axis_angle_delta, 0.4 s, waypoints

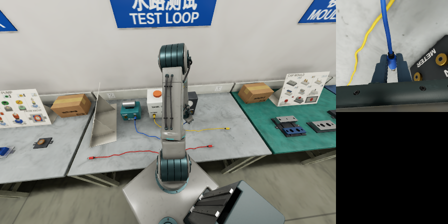R 262 -366 77, -3 -36 -93, 100 -10 1, 14. Base. Head -42 50. Camera -20 99 805, 48 -43 -76, -67 -74 0

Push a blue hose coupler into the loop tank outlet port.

position: 7.4 6.0 0.5; rotation: -0.03 0.00 1.00 28.9; gripper: 0.0
base: 0.0 0.0 0.0
head: 0.2 0.0
